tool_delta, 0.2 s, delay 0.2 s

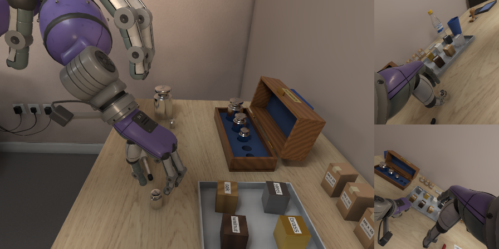R -101 63 227, 0 100 0, 100 0 1, 96, tips 15 -12 123, 21 106 124, 4 106 125, -13 107 122. L -49 318 328, 5 100 -2, -95 6 30, 35, tips 15 -22 124, 23 -72 126, 6 -72 125, -10 -40 66. Camera 380, 2 50 86, 100 -3 0

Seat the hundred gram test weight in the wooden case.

R500500500 L501500523499501500492t500495500i500505500m500505500r500500500
